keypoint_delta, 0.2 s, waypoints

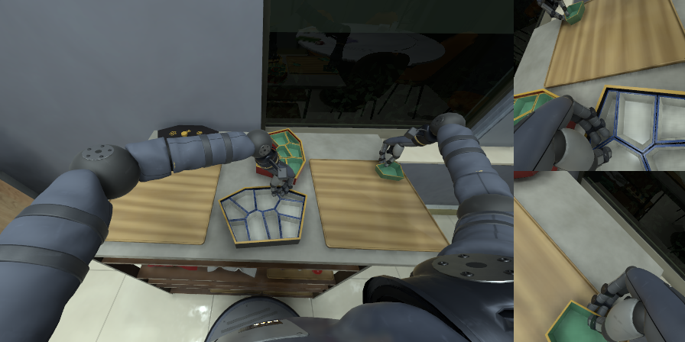R 513 535 512, -6 97 -24, -27 21 94, 0, tips 15 37 125, 24 53 126, 6 53 126, -10 40 66, -21 39 59. L 73 521 358, -15 97 -19, -88 -21 -42, 10, tips 15 -33 125, 24 -59 125, 6 -58 125, -10 -41 57, -22 -41 52. Base. Head -16 49. Camera 1369, 0 75 66, 100 0 0

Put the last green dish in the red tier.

R500500500501500496499502504t502515495i498494497m499497497r500500497l500500498 L500500500496499498504501502t500502500i500498500m500496500r500501505l501501504 B500500500
